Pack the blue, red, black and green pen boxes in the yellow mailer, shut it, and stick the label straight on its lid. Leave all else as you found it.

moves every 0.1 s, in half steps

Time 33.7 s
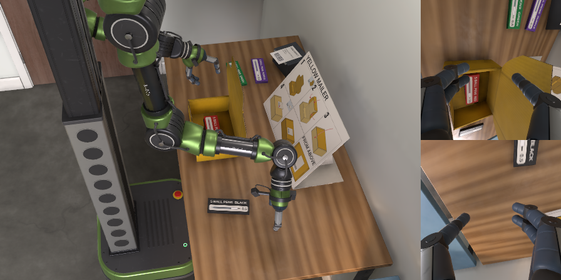C551 R551827438500600500505500600071t500455646i512543647m488543647e468754465 L497817582541591507589458515071t500545645i512457646m488457647e381734572

R498498501 B499503500
B496513500
B493527500
B489540500
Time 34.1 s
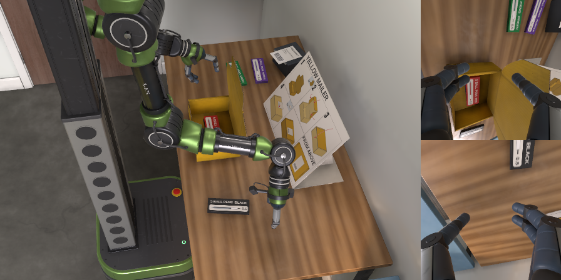C551 R549828442500600501505499600071t500455646i512543647m488543647e465754471 L495817586541591508590458515071t500545645i512457646m488457647e379734578

B487549500
B485554499
B485555499
B486551500
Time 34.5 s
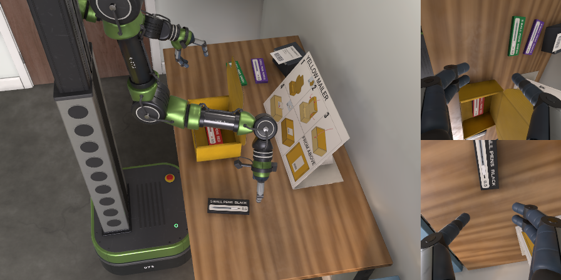C551 R538827466500600499505501600071t500455646i512543647m488543647e455754492 L484817610542591507589458515071t500545645i512457646m488457647e369734599

B489543500
B492532500
B495518500
R503504493
